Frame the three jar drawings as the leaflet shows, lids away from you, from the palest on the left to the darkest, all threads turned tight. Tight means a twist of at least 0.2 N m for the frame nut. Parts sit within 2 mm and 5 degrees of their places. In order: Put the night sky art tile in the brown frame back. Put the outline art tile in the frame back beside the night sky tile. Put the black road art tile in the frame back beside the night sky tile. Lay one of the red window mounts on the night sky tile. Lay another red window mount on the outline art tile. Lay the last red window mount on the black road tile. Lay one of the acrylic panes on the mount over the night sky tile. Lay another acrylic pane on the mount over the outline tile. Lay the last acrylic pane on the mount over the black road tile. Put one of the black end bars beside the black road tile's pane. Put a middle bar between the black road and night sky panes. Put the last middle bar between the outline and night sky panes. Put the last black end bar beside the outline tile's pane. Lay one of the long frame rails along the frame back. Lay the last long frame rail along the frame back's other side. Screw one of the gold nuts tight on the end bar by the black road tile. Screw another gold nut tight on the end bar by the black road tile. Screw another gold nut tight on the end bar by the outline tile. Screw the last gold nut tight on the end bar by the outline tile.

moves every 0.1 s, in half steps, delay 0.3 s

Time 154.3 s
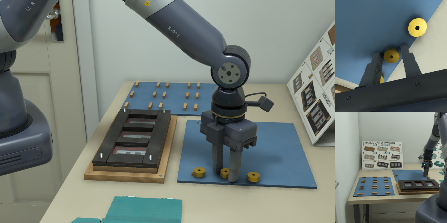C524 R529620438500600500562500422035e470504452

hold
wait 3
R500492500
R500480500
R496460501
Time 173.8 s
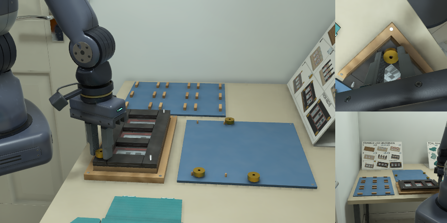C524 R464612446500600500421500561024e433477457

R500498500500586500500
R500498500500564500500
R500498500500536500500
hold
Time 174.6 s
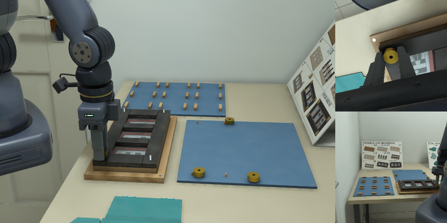C524 R464612446500600500511500599024e433477457

R500500500500400500500
R500500500500390500500
R498500500502388500500
R498500500502388500500
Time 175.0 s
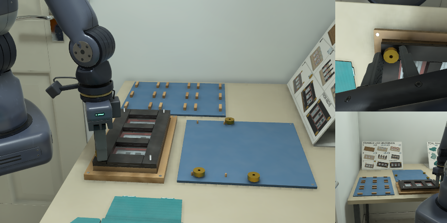C524 R464612446500600500468500595030e432476457

R500500500500388500500
R500500500500388500500
R500500500500388500500
R500500500502390500500
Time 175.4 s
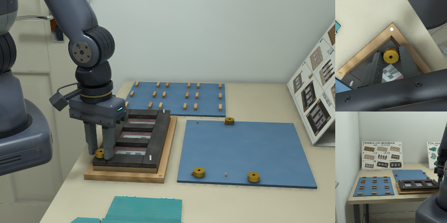C524 R464612447500600500405500530030e432476457

R500498500502390500500
R500498500500390500500
R500500500500390500500
R500500500500388500500
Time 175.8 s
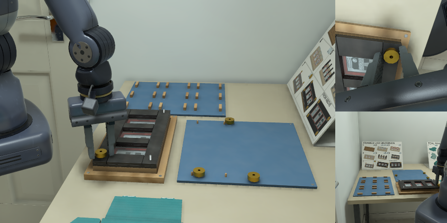C524 R464612447500600500409500459030e433477457

R500500498500388500500
R498500500500390500500
R498500500502390500500
R500498500502390500500
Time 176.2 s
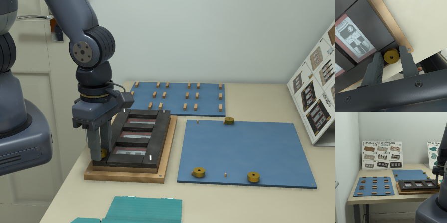C524 R464612446500600500469500405030e432476457

R500498500500390500500
R500500500500390500500
R500500500500390500500
R500500500500388500500
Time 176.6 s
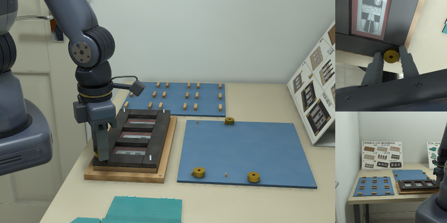C524 R464612447500600500558500418030e432476457

R500500500500388500500
R500500500502388500500
R500500500502390500500
R500500500500388500500
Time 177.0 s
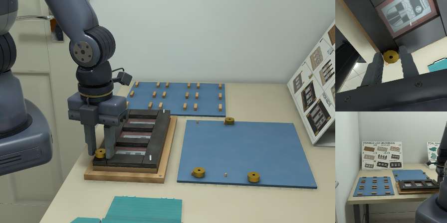C524 R464612447500600500599500488030e433477457

R500500500500392498500
R500498500502412500500
R498498498502440500492
R500500500500488500500
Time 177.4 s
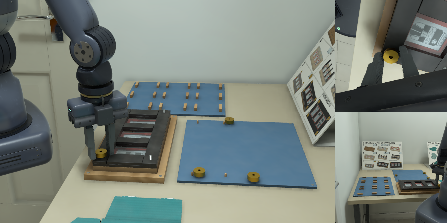C524 R464612447500600500583501556030e433477457

R500500500500536500500
R500500500500576500500
R500500500498600500500
R500500500498610500500
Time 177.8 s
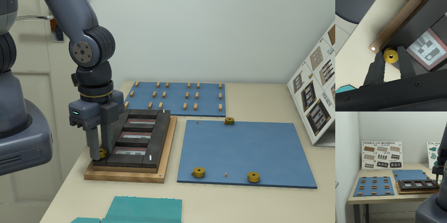C524 R464612446500600500564500577024e432476457

R500500500500610500500
R500500500500614500500
R500500500500612500500
R500500500500610500500
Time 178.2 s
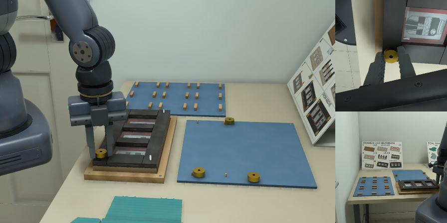C524 R464612446500600500599500515024e432476457

R500500500500610500500
R500500500500612500500
R500500500498612500500
R500500500498612502500
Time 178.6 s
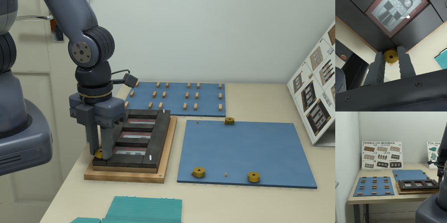C524 R464612446500600500571500429024e432476457

R500500500500610500500
R500500500500612500500
R500500500500612500500
R500500500500612500500
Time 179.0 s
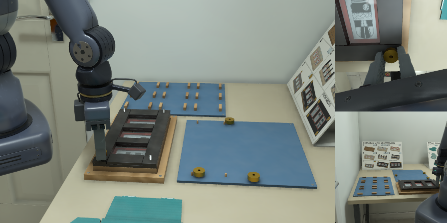C524 R464612446500600500506500400024e432476457

R500500500500614500500
R500500500500612500500
R500500500498610500500
R500500500498608500500
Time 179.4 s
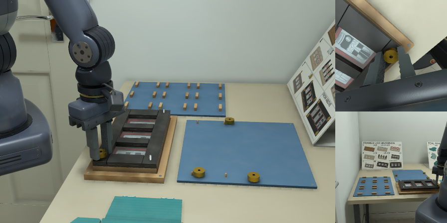C524 R464612447500600500423500437024e432476457

R500500500500612500500
R500500500500612500500
R500500500500612500500
R500498500500612500500
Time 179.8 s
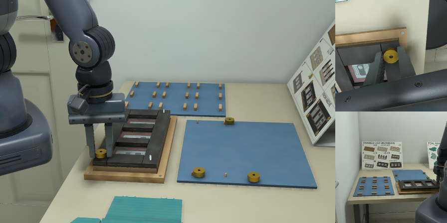C524 R464612447500600500400500503024e432476457

R500498500498610500500
R500498500498610500500
R500498500500606500500
R500498500500588500500
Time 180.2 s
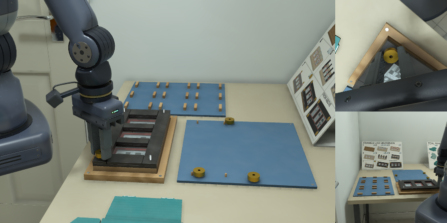C524 R464612447500600500444500583024e432477457

R500498500500564500500
R500498500500536500500
hold
hold
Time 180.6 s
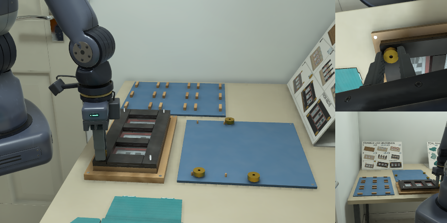C524 R464612446500600500505500600024e433477457

R500498500500476500505
R500498500500450500500
R500500500500422500500
R498500500500400500500
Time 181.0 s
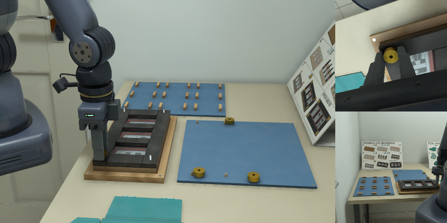C524 R464612446500600500509500600024e433477457

R498500500502390500500
R500500500502388500500
R500500500500388500500
R500500500500388500500
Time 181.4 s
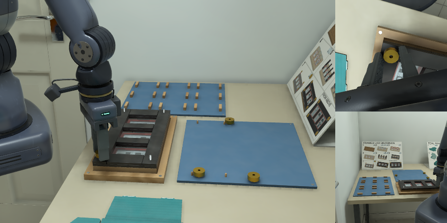C524 R464612447500600500449500586029e433476457

R500500500502390500500
R500500500502390500500
R500498500500390500500
R500498500500388500500
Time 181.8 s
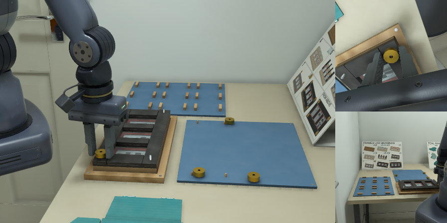C524 R464612447500600500402500520029e433476457

R500500500500388500500
R500500500502390500500
R498500500502388500500
R498500498500390500500
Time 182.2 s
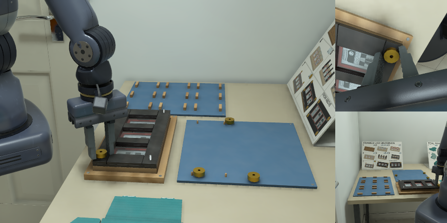C524 R464612446500600500425500433029e432476457

R500500500500388500500
R500500500500388500500
R500500500500390500500
R500498500502388500500
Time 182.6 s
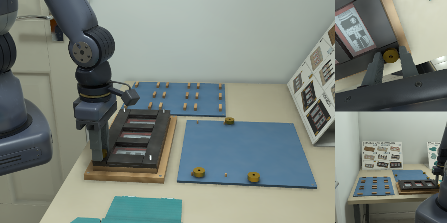C524 R464612446500600500489500401029e432476457

R500498500502388500500
R500500500500388500500
R500500500500390500500
R500500500500388500500
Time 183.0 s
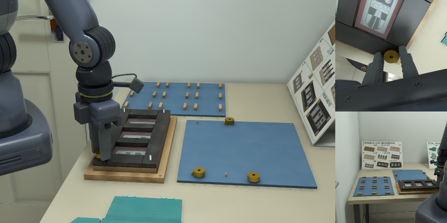C524 R464612447500600500566500425029e432477457

R500500500502388498500
R498500500502386500500
R498500498500388500500
R500500500500392500500
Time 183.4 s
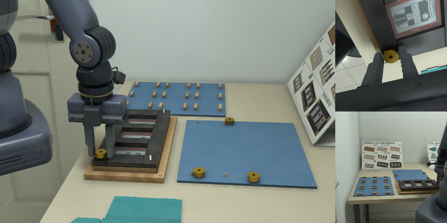C524 R464612447500600500600500497029e433477457

R500498500500410500500
R500498500500442500492
R500500500500486500500
R500500500500530500500
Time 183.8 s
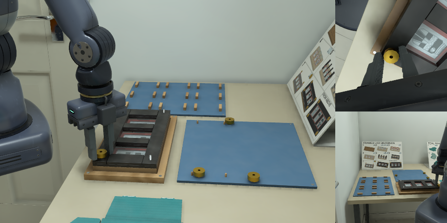C524 R464612446500600500566500575029e432477457

R500500500500566500500
R500500500500588500500
R500500500500596500500
R500500500500598500500
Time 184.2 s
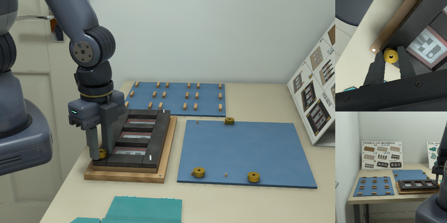C524 R464612447500600500577500564024e432476457

R500500500498598500500
R500500500498598500500
R500500500500596500500
R500500500500596500500
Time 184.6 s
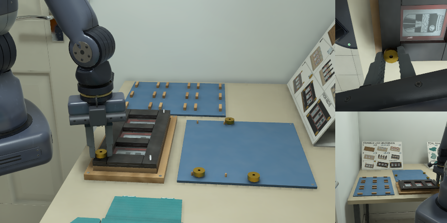C524 R464612447500600500600500506024e432476457

R500500500500598500500
R500500500500600500500
R500500500500598500500
R500500500498598500492
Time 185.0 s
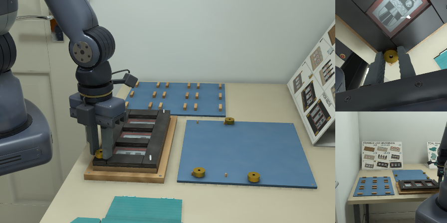C524 R464612447500600500573500432024e432476457

R500500500498596500500
R500500500500596500500
R500500500500590500500
R500500500500578500500
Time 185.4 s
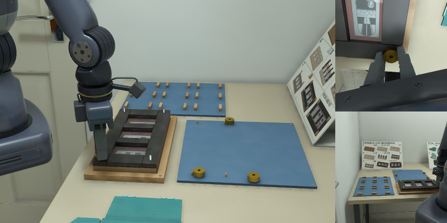C524 R464612446500600500518500402024e432476457

R500500500500562500500
R500500500500550500500
R500500500500542500500
R500500500500534500500
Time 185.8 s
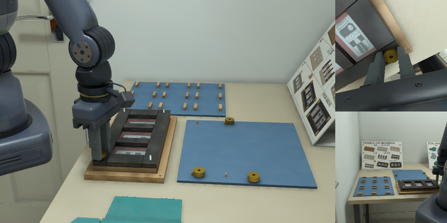C524 R464612446500600500457500410024e432476457

R500500500500532500500
R500500500500532500500
R500500500500530500500
R500500500500532500500
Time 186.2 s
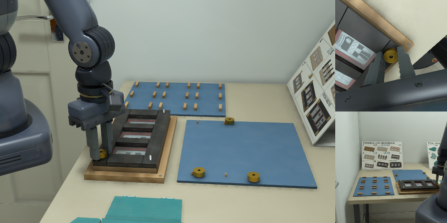C524 R464612446500600500431500428024e432476457

R500500500500534500500
R500500500500538500500
R500500500500540500500
R500500500500540500500
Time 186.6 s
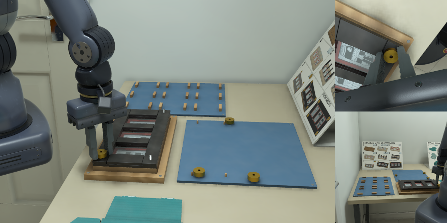C524 R464612446500600500418500443024e432476457

R500500500500538500500
R500500500500536500500
R500500500500534500500
R500500500500532500500
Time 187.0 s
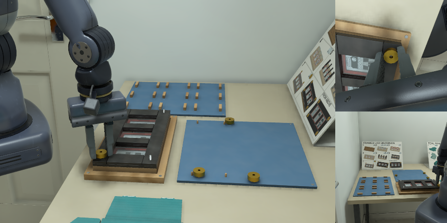C524 R464612446500600500405500469024e432476457

R500500500500530500500
R500500500500524500500
R500498500500514500500
hold
